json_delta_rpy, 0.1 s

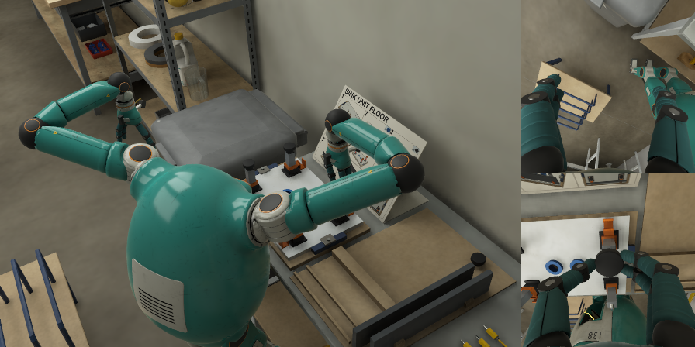R 371 -233 1037, 0 1 -100, -48 -88 -1, 33, tips 0 -25 145, 12 24 146, -12 25 146. L 221 454 1075, 0 0 -100, 0 -100 0, 126, tips 0 75 145, 12 -74 147, -12 -74 147. Base. Camera -770 -807 2158, 61 46 -64, 54 -84 -9

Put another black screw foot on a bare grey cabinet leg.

{"right": {"position": {"x": -0.5, "y": -0.1, "z": -1.6}, "rotation": {"roll": -0.1, "pitch": 0.2, "yaw": 0.0}, "grip": 0.14}}
